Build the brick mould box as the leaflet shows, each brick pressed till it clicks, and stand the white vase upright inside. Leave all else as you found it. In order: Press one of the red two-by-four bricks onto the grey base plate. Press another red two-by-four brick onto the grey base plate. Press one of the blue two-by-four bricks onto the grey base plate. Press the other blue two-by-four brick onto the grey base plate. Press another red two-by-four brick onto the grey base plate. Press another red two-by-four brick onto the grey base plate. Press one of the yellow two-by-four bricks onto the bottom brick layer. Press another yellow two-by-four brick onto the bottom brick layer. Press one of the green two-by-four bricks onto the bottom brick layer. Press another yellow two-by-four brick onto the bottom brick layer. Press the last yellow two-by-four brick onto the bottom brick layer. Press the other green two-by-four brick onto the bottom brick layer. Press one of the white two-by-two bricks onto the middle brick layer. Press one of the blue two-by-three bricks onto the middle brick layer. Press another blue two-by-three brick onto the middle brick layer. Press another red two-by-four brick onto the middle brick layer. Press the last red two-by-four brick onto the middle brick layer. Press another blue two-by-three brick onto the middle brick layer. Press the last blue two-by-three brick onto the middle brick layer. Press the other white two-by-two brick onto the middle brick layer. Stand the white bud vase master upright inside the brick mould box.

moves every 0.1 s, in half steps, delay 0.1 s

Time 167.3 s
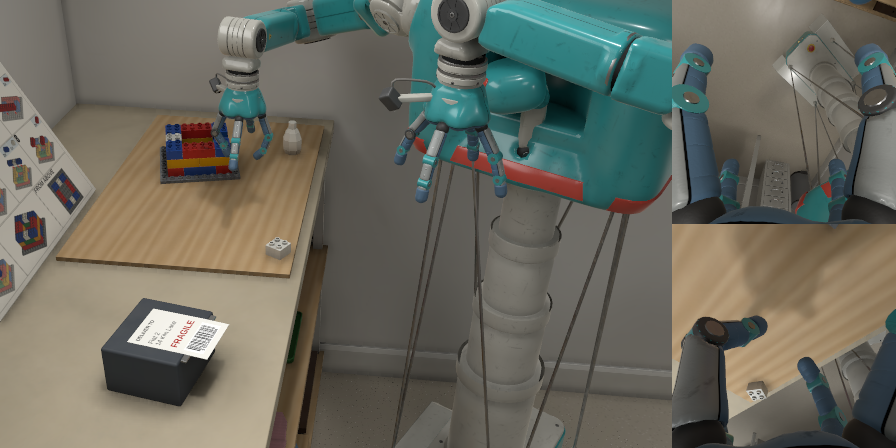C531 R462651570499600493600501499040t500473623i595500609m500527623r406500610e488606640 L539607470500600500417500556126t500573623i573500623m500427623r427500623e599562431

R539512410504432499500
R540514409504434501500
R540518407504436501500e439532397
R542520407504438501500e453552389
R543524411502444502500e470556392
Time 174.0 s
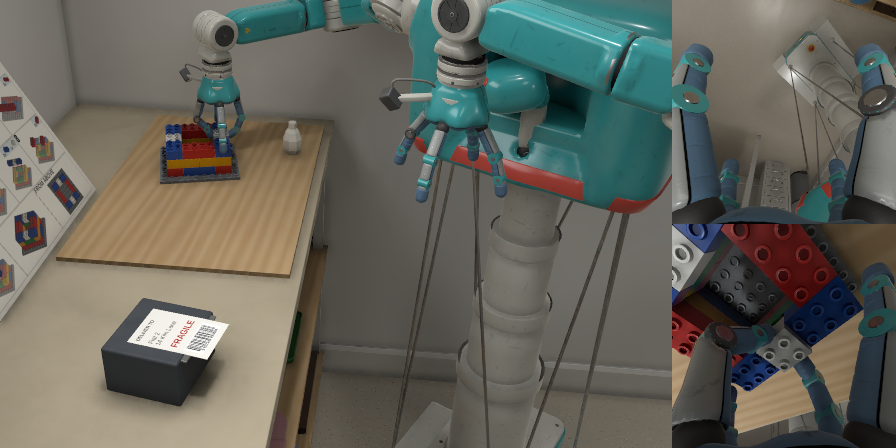C531 R445660612500600500598500520025t500482622i577500622m500520622r425500621e506603651 L539606470500600500417500556126t500573623i573500623m500427623r427500623e599562431

R500506502
hold
hold
R500510502
R500516502
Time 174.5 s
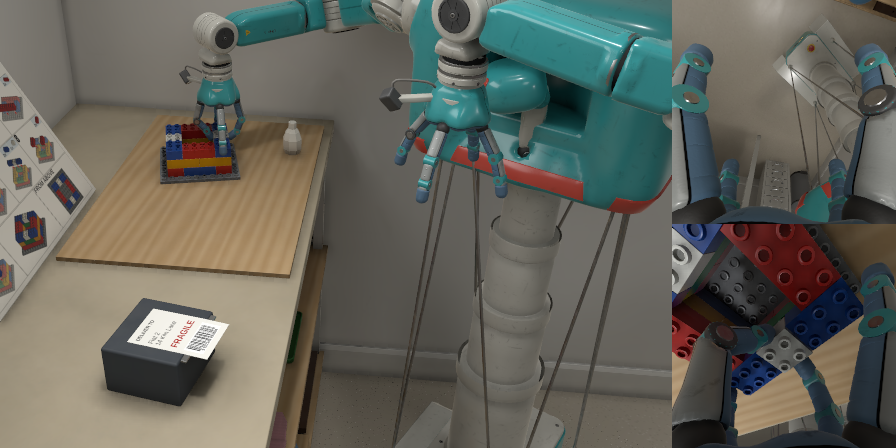C531 R445661612500600500598500520024t500482622i577500622m500520622r425500621e506603651 L540607470500600500417500556126t500573623i573500623m500427623r427500623e599562431

R500518502
R500518502
R500518502
R500518502
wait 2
R500508502t500515493m500477489
R502498502t500499500m500499500
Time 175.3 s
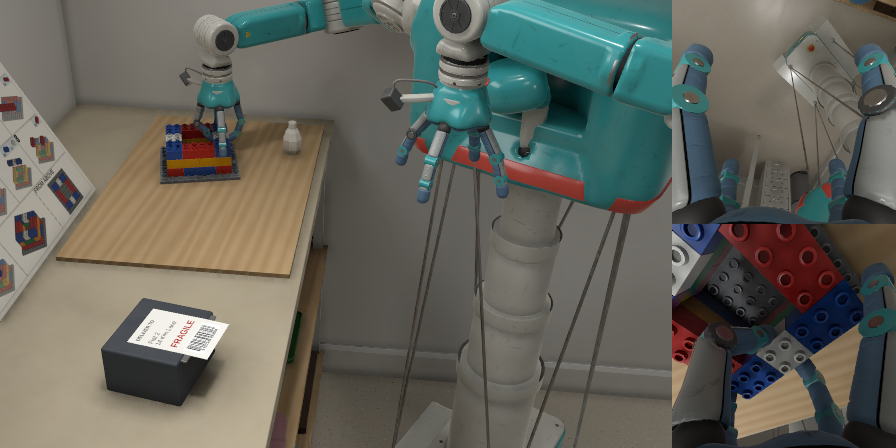C531 R445662612499600500598501520024t500482622i577500622m500520622r425500621e506604650 L540607470500600500417500556126t500573623i573500623m500427623r427500623e599562431

R500496502t500499500m500501500
R500492502t500498500m500502500
R502470502t500499499
R511448506t500501499i501500499m500498499r499500499
R548448520500504500500t500501500i505500498m500499500r495500498e548494518
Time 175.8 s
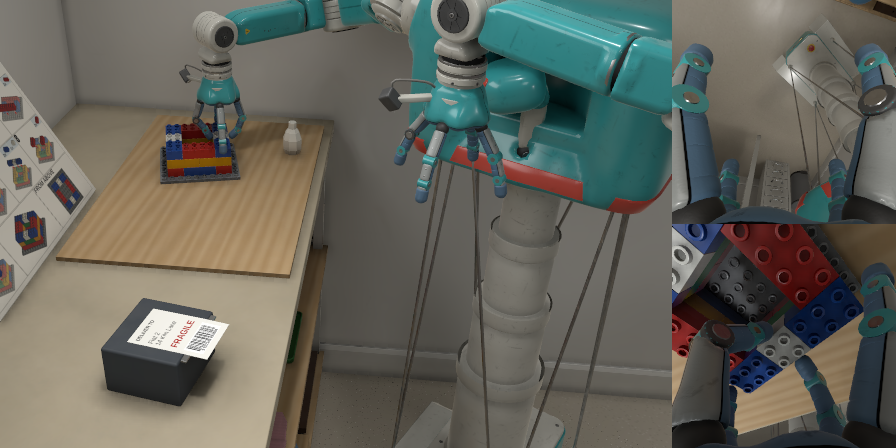C531 R445659612500600500598500520030t500479622i577500622m500523623r425500621e506602651 L539606470500600500417500556126t500573623i573500623m500427623r427500623e599562431

R586462535500508500500t500499501i511500494r490500495e591516520
R604474544500510500500t500498501i514500491m500501501r485500492e613512518
R604482546500512498500t500498501e619514509
R595490542500512498500r490500492e613522496
R584498536500510500500r494500495e604512491
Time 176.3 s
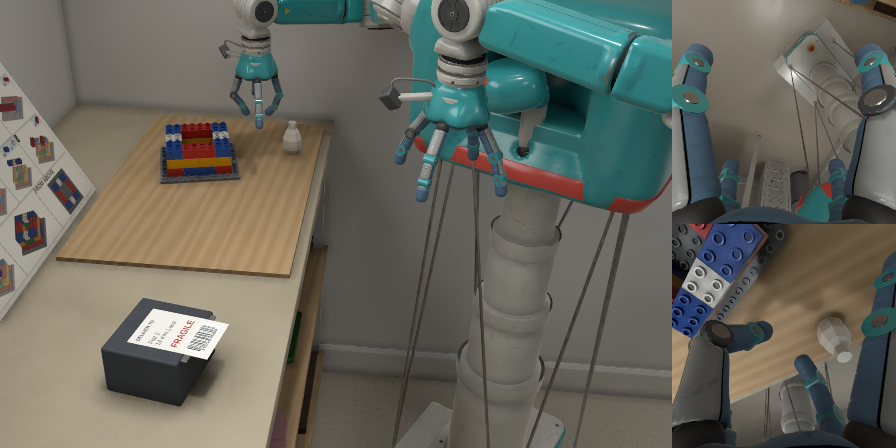C531 R467649622500600500599500512031t500478623i589500615m500522623r411500614e530604655 L539606470500600500417500556126t500573623i573500623m500427623r427500623e599562431

R564504527t500499500i503500497r497500497e579502490
R542506519500502498500i503500497r498500498e552512486
R520506509i503500497r497500497e525514489
Rr494500495
hold
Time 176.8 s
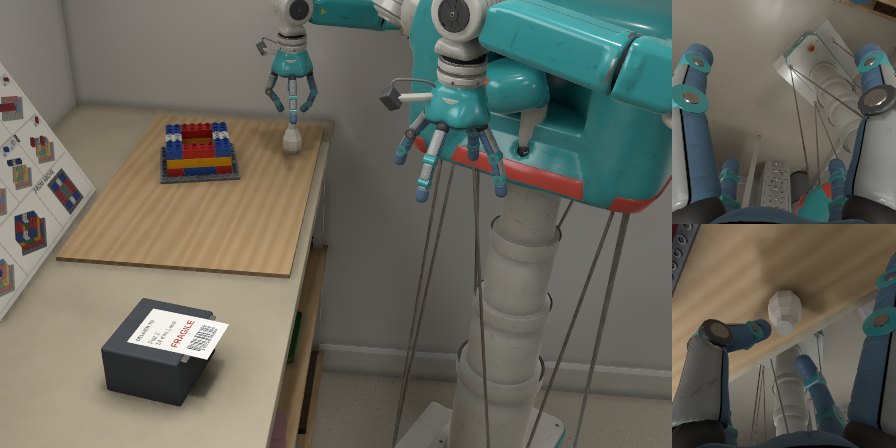C531 R482650628500600500600500508032t500477623i590500614m500523623r409500613e549607652 L539606470500600500417500556126t500573623i573500623m500427623r427500623e599562431

hold
R500516500500498500500r498500498
R498536500500496500500
R498540500500496500500
R500534500t500504500i506500495m500496500
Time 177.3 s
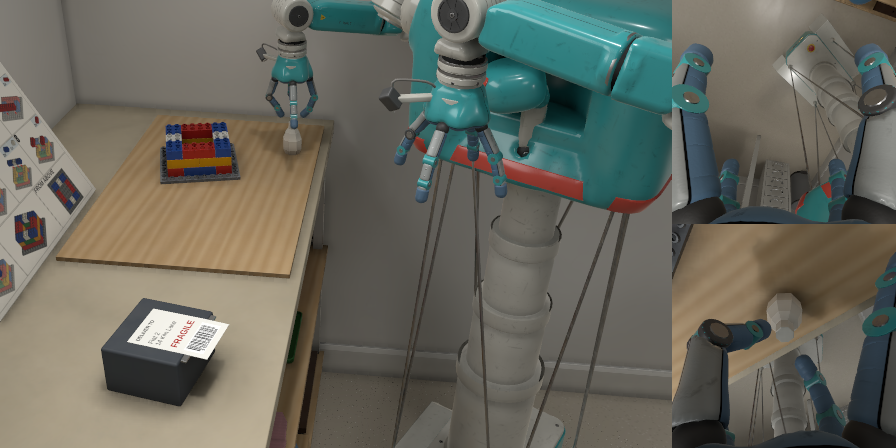C531 R481654628500600500600500509032t500477623i590500614m500523623r405500609e549609651 L539606470500600500417500556126t500573623i573500623m500427623r427500623e599562431

R502522502m500495500
R500512502t500504500m500495500
R500504500t500504500m500495500
Rt500504500m500495500
Rt500504500i501500499m500495500
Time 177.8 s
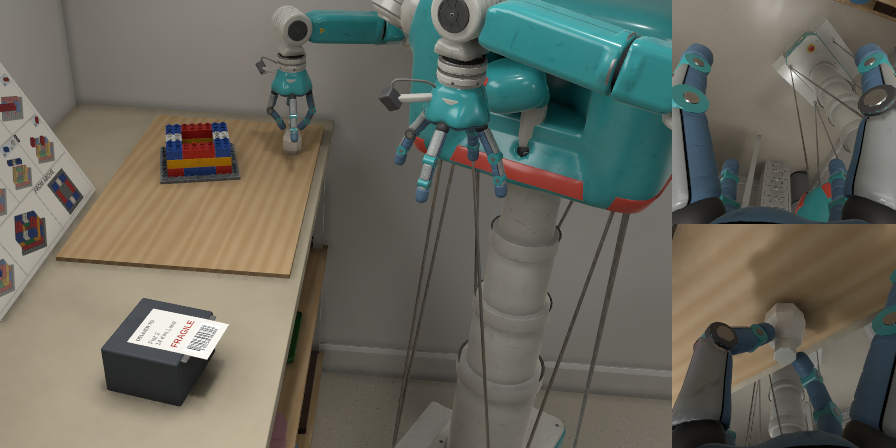C531 R481660628500600500600500510023t500482623i595500609m500518623r406500610e550611650 L539606470500600500417500556126t500573623i573500623m500427623r427500623e599562431

Rt500504500m500494500
Rt500504500m500494499
Rt500501500m500497499
Rt500505497i500500499m500492495r499500499
R498496500t500509495i498500502m500486492r502500501
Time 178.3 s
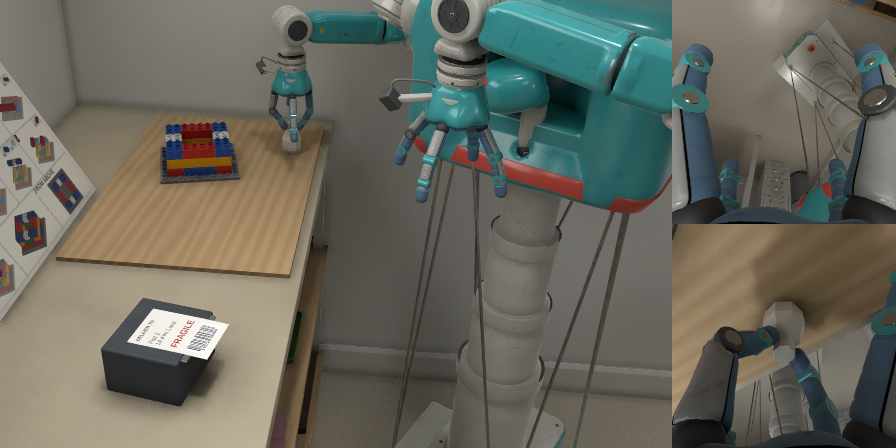C531 R481660628500600500600500510015t500485624i595500610m500514624r406500610e550611650 L539606470500600500417500556126t500573623i573500623m500427623r427500623e599562431

R494478499t500511493i495500504m500483490r505500504
R485458495t500511494i494500505m500484491r506500504
R458446483500498500500i494500504r504500503
R432438474500496500500i495500504r502500502
R415436469500496500500i496500503
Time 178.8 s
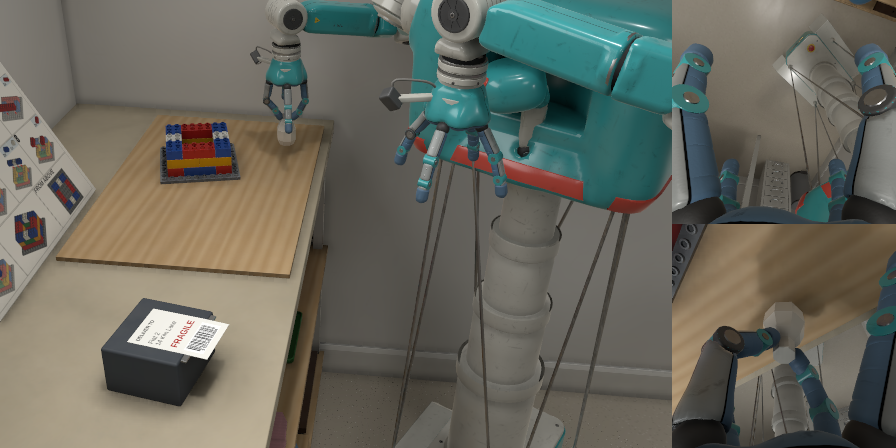C531 R477653626500600500599500510013t500486622i589500615m500512623r414500617e543609652 L540606470500600500417500556126t500573623i573500623m500427623r427500623e599562431

R408438466500494500500i495500503
R406442464500494500500i498500501r501500500
R404452463500494500500
R402476463500494502500i498500501r503500502e397470480
R404498463500494502500i496500502r505500503e411466478
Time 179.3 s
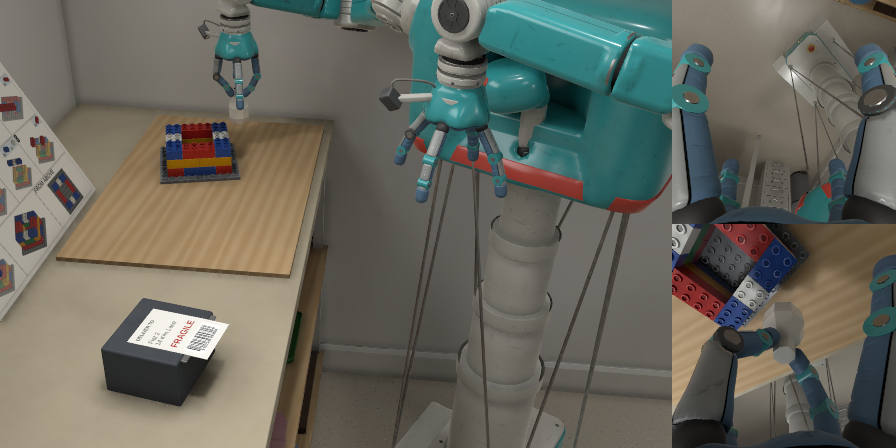C531 R452638617501600500599499516013t500486622i583500618m500512623r416500618e511603652 L539606470500600500417500556126t500573623i573500623m500427623r427500623e599562431

R422506472e429474476
R446508481i497500502r502500501
R474508491i497500501r501500500
R491504497
R500502502i499500500r502500501
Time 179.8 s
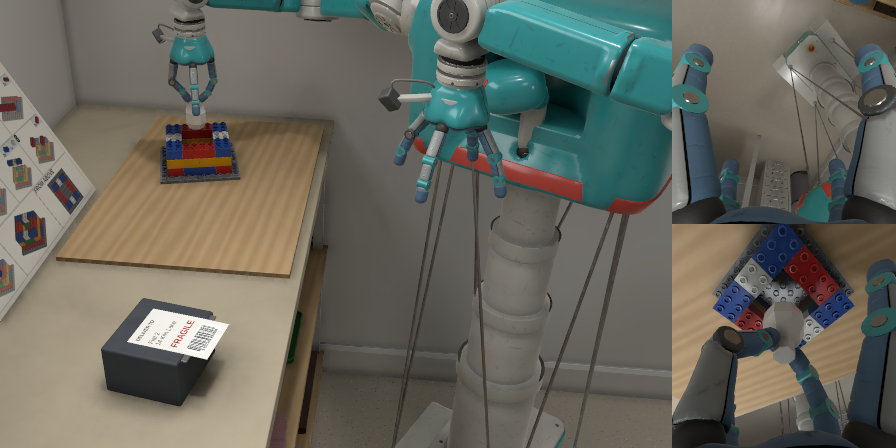C531 R433639610500600500598500518013t500486622i579500620m500512623r420500620e494597647 L539607470500600500417500556126t500573623i573500623m500427623r427500623e599562431

R502500502498498500500i497500501r503500501
R502498500
R502496500500500500500
Rr502500501
R500500502
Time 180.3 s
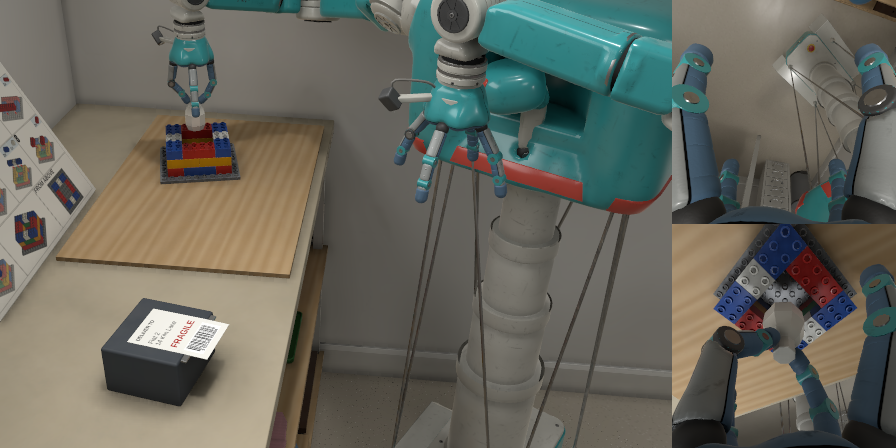C531 R433640609500600500598500519013t500486622i575500622m500512623r423500621e494598647 L539606470500600500417500556126t500573623i573500623m500427623r427500623e599562431

R502520502
R504540501
R502552502
R500558502
R502548500
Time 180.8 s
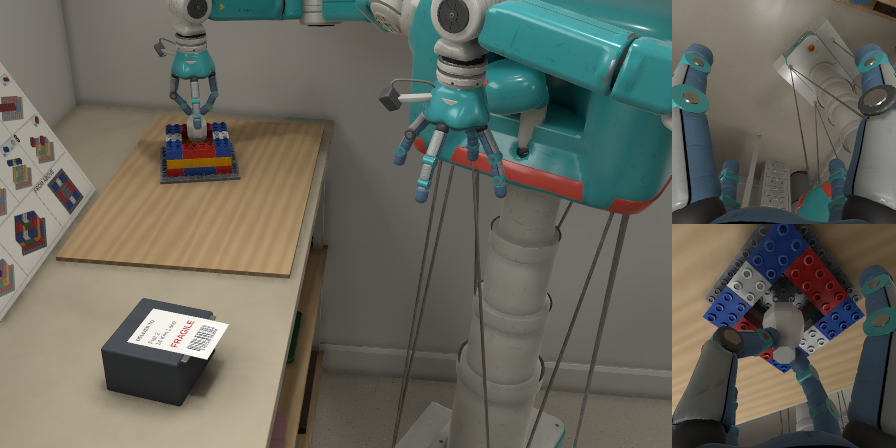C531 R434648610500600500598500519013t500486622i575500622m500512623r425500622e495600647 L539606470500600500417500556126t500573623i573500623m500427623r427500623e599562431

R502534500
R500522500
R500514502
R500506502
R500502500
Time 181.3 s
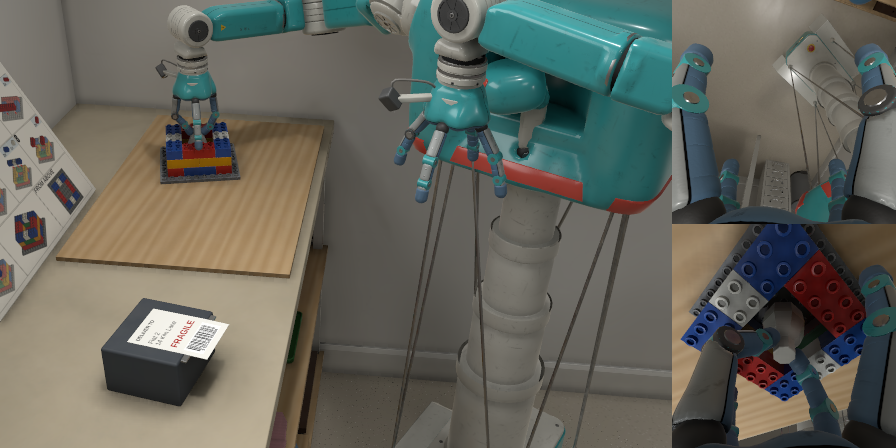C531 R434657610500600500598500519013t500486622i575500622m500512623r425500622e496604646 L539606470500600500417500556126t500573623i573500623m500427623r427500623e599562431

hold
hold
hold
R502498502t500505498m500492496
R502500502t500500499m500499500
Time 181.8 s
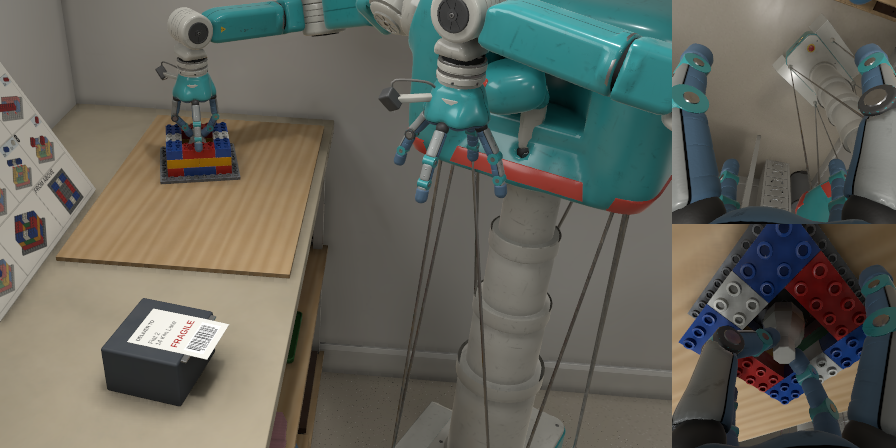C531 R434658610500600500598500519013t500486622i575500622m500512623r425500622e496604646 L539607470500600500417500556126t500573623i573500623m500427623r427500623e599562431

Rt500499500m500502500
R500498500t500498500m500503500
R500494500t500497500m500504500
R500488500t500493500i506500497m500508500r494500497
R502474502i513500493r488500494
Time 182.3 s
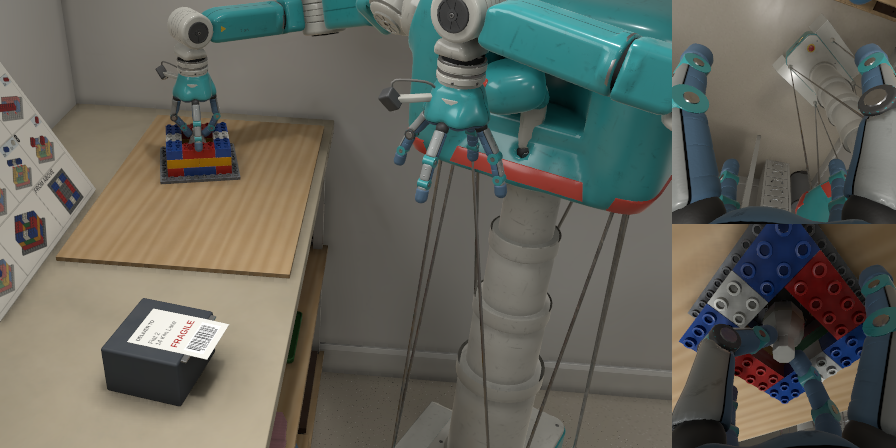C531 R434658610500600500598500519019t500483623i575500622m500516623r425500622e496604646 L539607470500600500417500556126t500573623i573500623m500427623r427500623e599562431

R502460502t500497500i514500492m500505500r488500493
R504444499t500491500i511500493m500510500r489500493
R509432496t500484501i509500493m500517500r492500494
R523424492t500477500i507500494m500524500r491500493
R534422488t500482500
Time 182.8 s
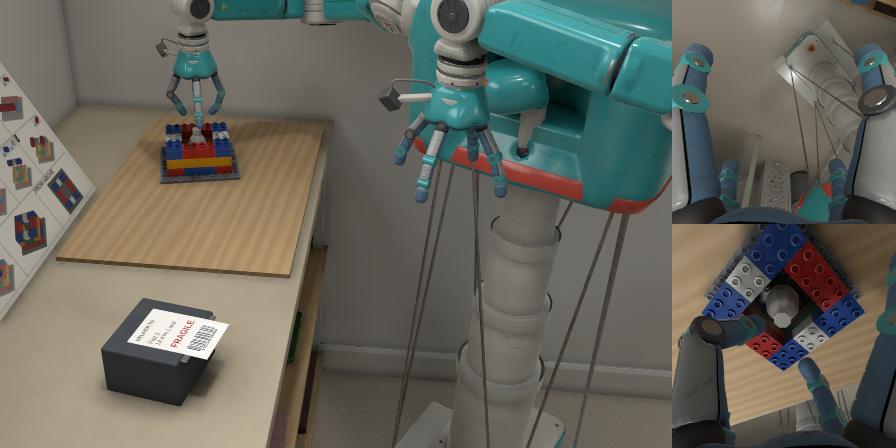C531 R435644609500600500598500519049t500468623i591500612m500531623r409500613e496599647 L539607470500600500417500556126t500573623i573500623m500427623r427500623e599562431

R540432485i503500498
R540448485i501500500r498500498
R530468488i501500500
R519482494i501500499
R510492498
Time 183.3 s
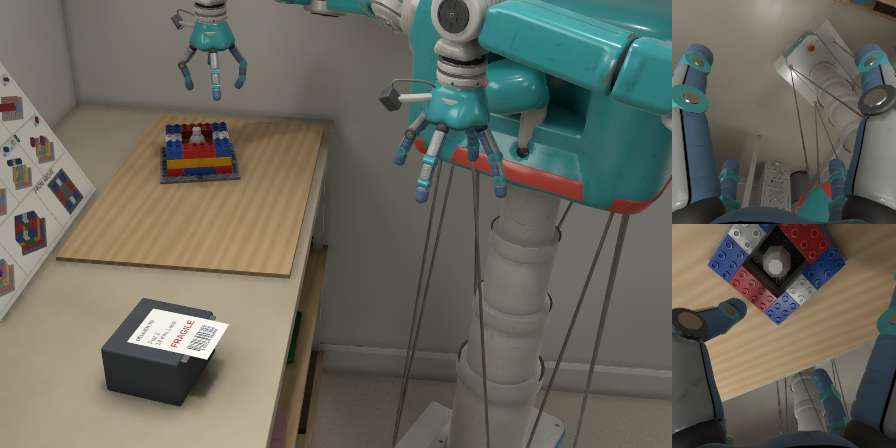C531 R445630605500600500598500519079t500454623i596500609m500546623r404500609e498595650 L539607470500600500417500556126t500573623i573500623m500427623r427500623e599562431

hold
Ri502500498
hold
hold
hold
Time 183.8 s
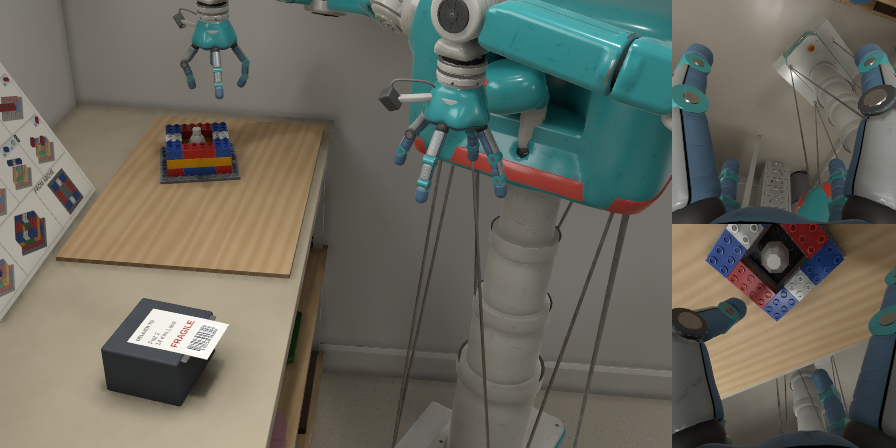C531 R446630605500600500598500519079t500454623i594500610m500546623r404500609e499595650 L539607470500600500417500556126t500573623i573500623m500427623r427500623e599562431

Ri503500497
hold
hold
hold
hold
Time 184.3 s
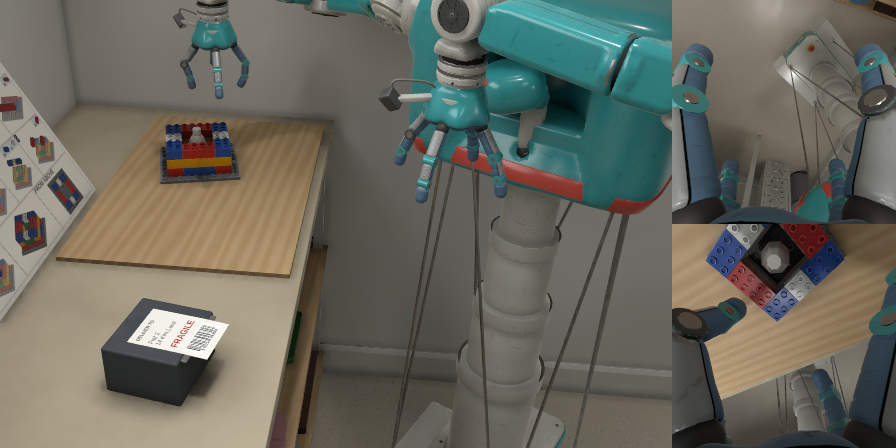C531 R445630605500600500598500519079t500454623i594500610m500546623r404500609e499595650 L539607470500600500417500556126t500573623i573500623m500427623r427500623e599562431

done
